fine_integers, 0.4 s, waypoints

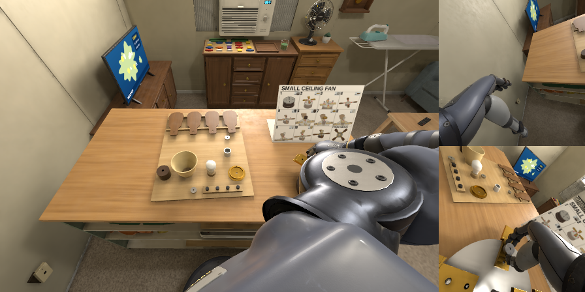R 154 -596 139, 0 0 -100, 100 4 0, 21, tips 10 27 124, 25 63 126, 7 64 125, -10 43 56, -22 42 51. L 380 332 432, 0 0 -100, -100 0 0, 96, tips 15 12 123, 21 -106 124, 4 -106 125, -13 -107 122, -28 -104 102. Base. Head -40 50. Camera 109 -49 716, 49 -41 -77, -64 -77 0
15386,-59611,13857,21773,22614,-24,2093,1003,2741,12356,2479,6271,12608,707,6396,12494,-994,4281,5611,-2182,4156,5070,38010,33215,43186,22208,-22211,-5,9600,1503,1198,12309,2110,-10567,12423,402,-10620,12530,-1255,-10691,12154,-2815,-10437,10222,0,0,0,-6954,8805

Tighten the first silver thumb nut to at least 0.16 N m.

15318,-59625,13832,21776,22607,-45,3728,1295,2067,12353,2456,7431,12507,698,7225,12491,-994,4131,6011,-2182,4056,5420,37960,33162,43219,22214,-22214,-4,9600,1502,1197,12309,2111,-10565,12424,402,-10618,12530,-1256,-10691,12154,-2815,-10436,10223,-1,0,2,-6943,8799
